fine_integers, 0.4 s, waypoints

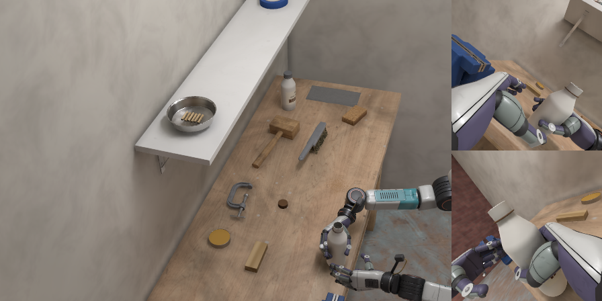R 521 -288 95, 31 89 -33, 95 -31 3, 46, tips 15 18 121, 20 87 123, 4 70 123, -13 76 119, -28 80 107. L 520 -224 118, -4 -96 -28, -100 5 -3, 93, tips 15 10 122, 21 -103 119, 4 -105 123, -13 -106 119, -28 -102 98. Camera 1259 799 1661, -25 -72 -64, -92 40 -8
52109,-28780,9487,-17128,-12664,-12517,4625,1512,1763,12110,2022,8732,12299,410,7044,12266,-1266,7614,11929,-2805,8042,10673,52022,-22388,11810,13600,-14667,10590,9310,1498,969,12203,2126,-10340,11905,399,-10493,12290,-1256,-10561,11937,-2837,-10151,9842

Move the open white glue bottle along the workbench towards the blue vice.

52045,-28818,8524,-17146,-12688,-12502,3148,1652,5033,11018,2096,7145,12389,395,5917,11898,-1230,7387,11863,-2743,7877,10742,51989,-22391,11823,13598,-14667,10592,9310,1497,968,12203,2127,-10338,11906,400,-10490,12291,-1257,-10562,11937,-2838,-10149,9843
